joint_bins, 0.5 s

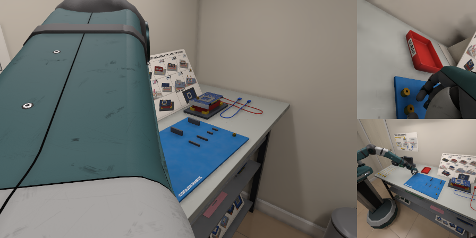R joints -48 67 66 10 0, 537 546 21, 0 0 -100, 67 74 0, 13, tips 17 27 106, 17 67 108, 6 44 74. Torso joints 715. Base. Camera 125 25 478, 72 54 -43, 60 -80 2

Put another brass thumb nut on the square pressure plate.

128 134 125 126 128 32 128 130 128 129 126 128 128 128 128 128 128 128 128
